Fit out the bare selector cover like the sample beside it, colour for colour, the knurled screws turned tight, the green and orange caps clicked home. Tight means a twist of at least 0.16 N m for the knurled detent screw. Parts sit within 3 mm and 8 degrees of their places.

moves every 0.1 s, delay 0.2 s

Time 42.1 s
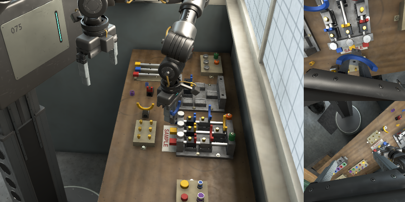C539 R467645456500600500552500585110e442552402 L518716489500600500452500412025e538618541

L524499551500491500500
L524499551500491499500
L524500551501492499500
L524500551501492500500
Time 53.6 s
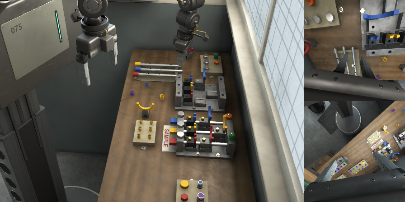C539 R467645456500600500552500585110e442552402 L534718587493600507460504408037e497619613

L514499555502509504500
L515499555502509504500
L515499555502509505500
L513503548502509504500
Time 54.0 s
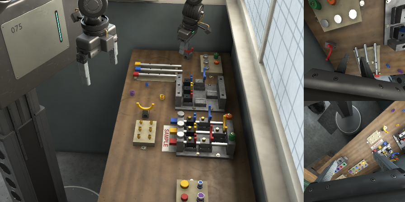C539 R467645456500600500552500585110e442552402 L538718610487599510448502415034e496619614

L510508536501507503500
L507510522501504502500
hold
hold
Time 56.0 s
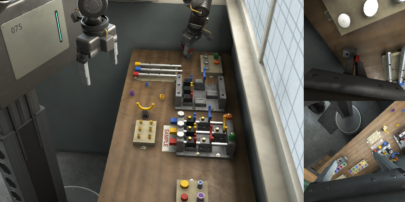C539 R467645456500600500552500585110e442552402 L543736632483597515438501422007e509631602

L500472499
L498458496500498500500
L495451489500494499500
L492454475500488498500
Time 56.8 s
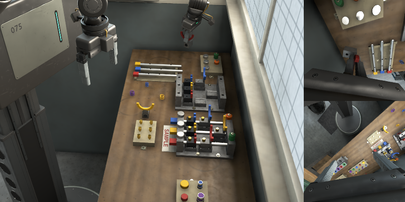C539 R467645456500600500552500585110e442552402 L542714625484598513447503415007e498619612

L485500441499469496500
L487501440498467497500
L490501440498466497500
L495501441497464498500
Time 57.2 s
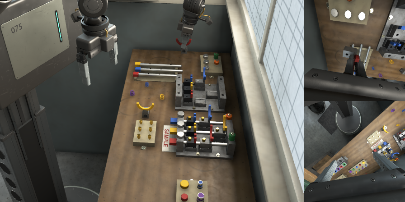C539 R467645456500600500552500585110e442552402 L536710601487599506488504401007e494617615

L501501440497462498500
L508501441497460499500
L514500442497459500500
L520500444496457501500
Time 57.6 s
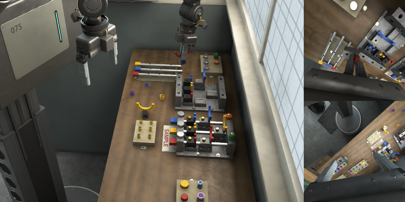C539 R467645456500600500552500585110e442552402 L535711577491600497537501407007e497618613

L525500447495457502500e526504477
L529500450495458503500e525504475
L532501454495459503500e525503474
L529513461496464503500e521509475
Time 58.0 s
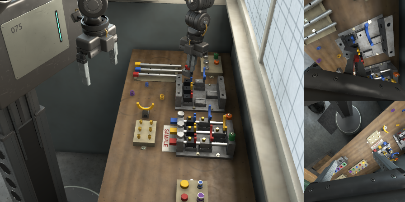C539 R467645456500600500552500585110e442552402 L541711558494599489577498437007e508621604

L524524469496472503500
L512533483498484502500
L504532494
L499521501
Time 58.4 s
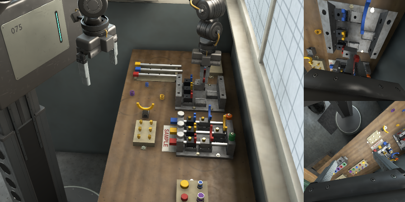C539 R467645456500600500552500585110e441552402 L555716539498598479599499488007e517624594

L499508501
hold
L499499500500500500500
hold
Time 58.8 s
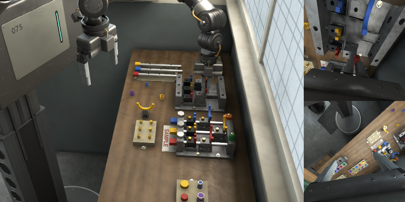C539 R467646456500600500552500585110e442552402 L556725538499598478600500494007e519628591

L500502499
L501507498499500500500
L501510498
L500509500499499500500
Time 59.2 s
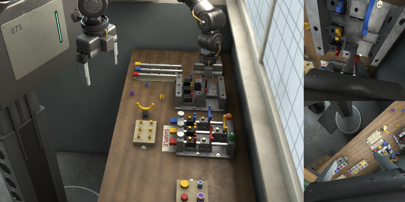C539 R467645456500600500552500585110e442552402 L556725538499598478600500494007e519628591

L500506500
L499502500
hold
hold
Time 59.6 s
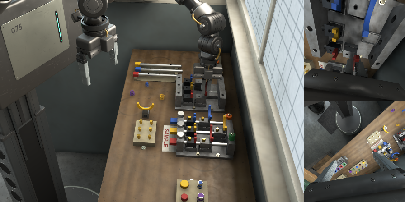C539 R467645456500600500552500585110e442552402 L556728537499597477600500495007e519630591

L500500500500500500514
hold
hold
hold
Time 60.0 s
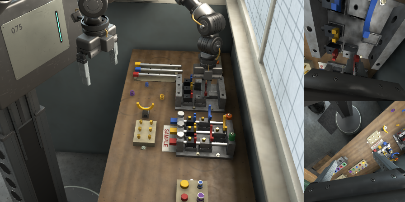C539 R467646456500600500552500585110e442552402 L556729538499597477600500495007e519630590

L500498499
L500487499
L500474501
L502462508501496500500
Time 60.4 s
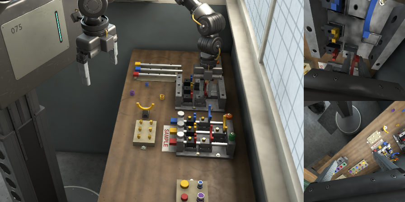C539 R467645456500600500552500585110e442552402 L556729537499597477600500495021e519630590

L504457516501490500504
L510466531502481500500
L514482544503473499507
L517494552503468498500
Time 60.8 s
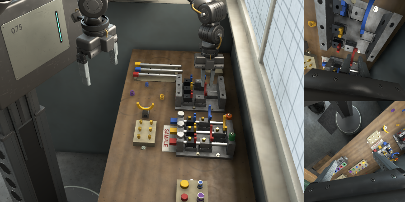C539 R467646456500600500552500585110e442552402 L557715540501597478600499501021e516625595

L518498553502467498500
L517500553501468497500
L517500554500467497505
L517499554499467496500
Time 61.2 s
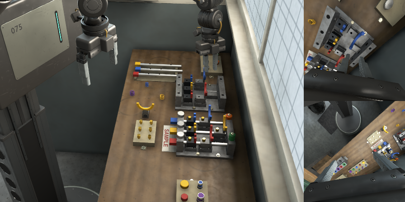C539 R467645456500600500552500585110e442552402 L563710560511598483591497541028e509622603

L517498554498467495500
L517499553497468495500
L518500554496468494505
L518505552496469494500
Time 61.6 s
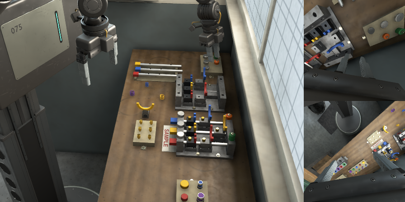C539 R467645456500600500552500585110e442552402 L569710582522597489564494577033e501620610

L516512549495471494500
L513524541495476495500
L510535532496481495500
L506538518498489497500
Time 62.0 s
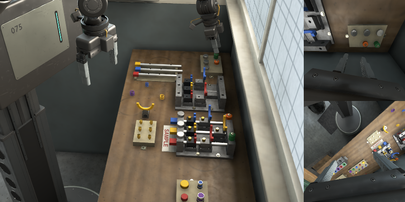C539 R467645456500600500552500585110e442552402 L575712601531595495529496596038e498619612

L502533507
L500520500
hold
hold
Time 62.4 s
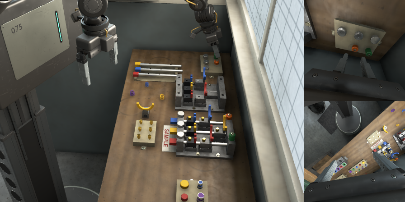C539 R467645456500600500552500585110e441552402 L579726613537593498506500600038e502624609

hold
hold
L500511499500499500497
L501521498
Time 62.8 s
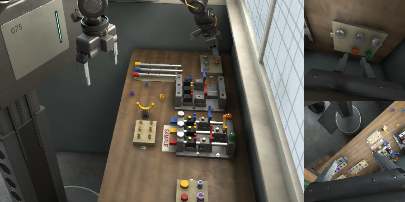C539 R467645456500600500552500585110e442552402 L579728612537593498506500600038e503625608

L500523498
L500516499
hold
L499502500
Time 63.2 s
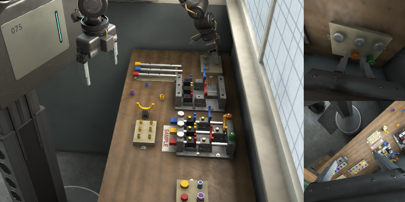C539 R467645456500600500552500585110e442552402 L579733612537593498506500600035e505629606

hold
L499499500500500500464
hold
hold
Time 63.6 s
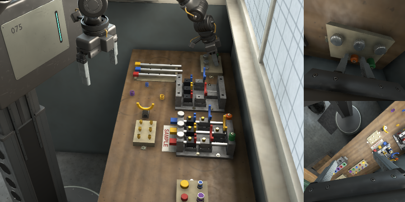C539 R467645456500600500552500585110e442552402 L579736612537593498506500600035e506630605

hold
L500493499
L500480498
L500466492
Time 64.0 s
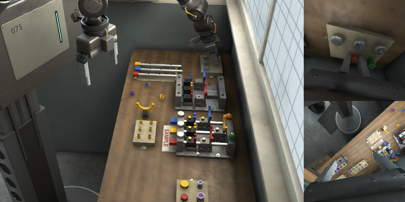C539 R467645456500600500552500585110e442552402 L579736612537593498506500600022e505630605

L498457480
L496461466
L496474453
L496488445
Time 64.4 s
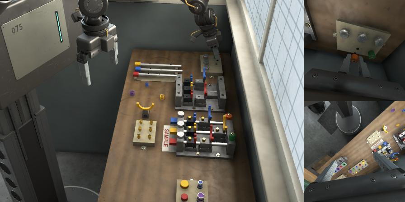C539 R467646456500600500552500585110e442552402 L579725609538593498505500600022e501624609

L496496443
L496500442
L496501441
L495502449
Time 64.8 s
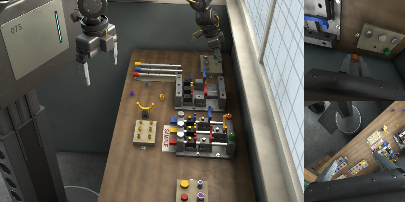C539 R467645456500600500552500585110e442552402 L577718589538593498505500600022e502622609

L496505459
L497506475
L498505488
hold
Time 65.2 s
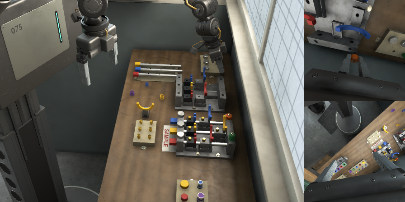C539 R467645456500600500552500585110e442552402 L577719568537593498505500600022e508625604

hold
L500499500
L500500500
L500504499
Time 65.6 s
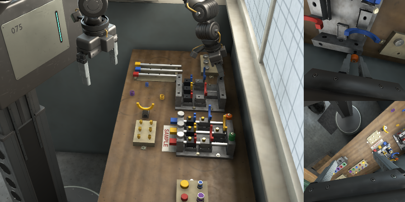C539 R467645456500600500552500585110e442552402 L576720565537593498505500600022e509626602

L500509500
L500511500
L500511501e503500497
L500511500
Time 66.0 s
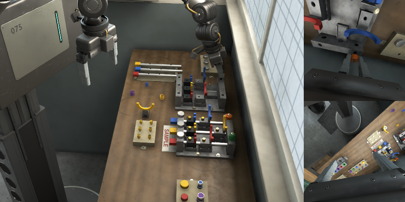C539 R467645456500600500552500585110e442552402 L576721565537593498506500600022e510627602

L500510500
L500512500
L500515500
L501515500
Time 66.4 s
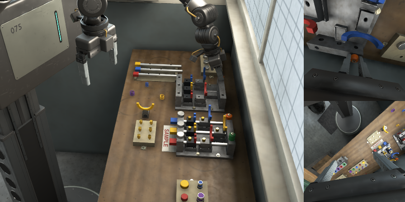C539 R466645456501600500552500585110e442552402 L576725565538592498505500600022e511628601

hold
hold
L500510500
L500506500
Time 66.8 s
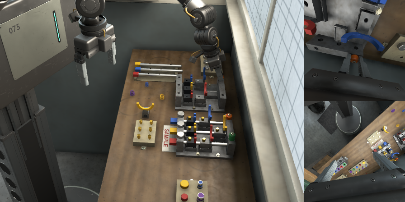C539 R466645456501600500552499585110e442552402 L576725565539592498505500600022e511628601

L501501500
L501498500
L501497500
hold
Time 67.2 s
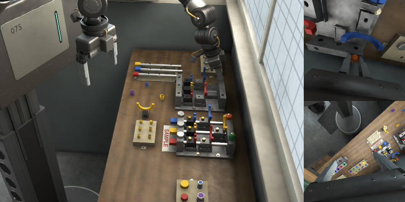C539 R467646456500600500552500585110e442552402 L576725565538593498505500600022e510628601

hold
L501497500500500500510
hold
hold
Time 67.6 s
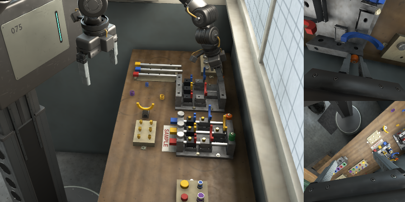C539 R467645456500600500552500585110e441552402 L576725565537593498506500600022e511628601

hold
hold
hold
L500493500
L499480500
